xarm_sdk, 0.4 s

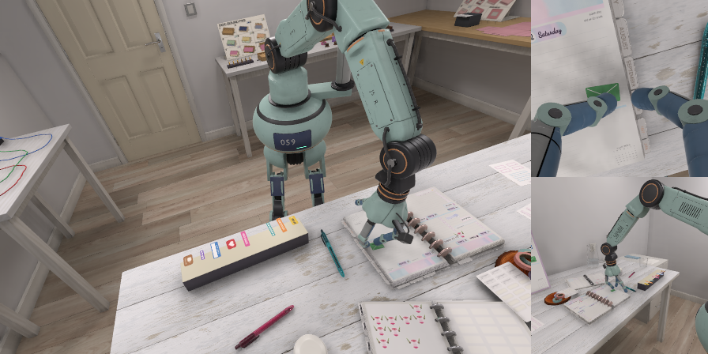R 517 189 792, 1 -15 -99, -38 -91 13, 81, tips 0 -12 147, 18 10 147, -98 56 127. Base. Camera 942 23 1353, -78 -14 -62, -6 99 -14
arm.set_servo_cartesian([516.6, 189.4, 792.2, 172.3, -3.6, -22.3])
arm.set_gripper_position(484)
arm.move_thumb(0.0, -11.5, 146.8)
arm.move_index(18.1, 10.3, 146.7)
arm.move_middle(-98.0, 56.4, 126.6)
base.move(0.0, 0.0, 0.0)

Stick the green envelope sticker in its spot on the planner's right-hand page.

arm.set_servo_cartesian([517.0, 189.3, 778.0, 170.4, -5.6, -25.3])
arm.move_thumb(0.0, -11.3, 146.2)
arm.move_index(17.4, 10.7, 146.9)
arm.move_middle(-97.3, 56.1, 127.1)
base.move(0.0, 0.2, 0.0)
